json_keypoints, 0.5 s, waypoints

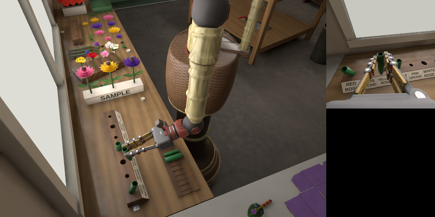R 583 -177 992, 47 -81 -35, -86 -50 0, 23. Base. Camera 1019 100 1772, -65 -20 -73, -30 96 0
{"arm": {"points": [526.9, -80.0, 1033.2, 601.9, -166.6, 991.6, 564.9, -188.1, 991.7]}, "base": [0.0, 0.0, 0.000]}

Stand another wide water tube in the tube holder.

{"arm": {"points": [525.6, -97.0, 1003.7, 601.8, -189.5, 983.1, 568.3, -209.0, 983.5]}}
